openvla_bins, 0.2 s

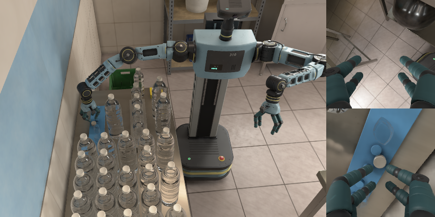R -430 51 1759, -1 69 72, -83 39 -39, 22, tips 18 -21 129, 19 17 128, -19 17 129, -19 -17 128. L 494 91 1413, -7 93 37, -67 -32 67, 71, tips 19 43 131, 19 -44 131, -19 -44 131, -19 44 131. Base. Camera 1371, 1 -69 -72

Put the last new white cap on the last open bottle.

128 136 136 128 129 129 85 128 123 129 128 135 130 128 135 130 128 121 130 128 128 128 128 128 128 160 128 128 128 128 128 128 128 128 128 128 128 128 128 128 128
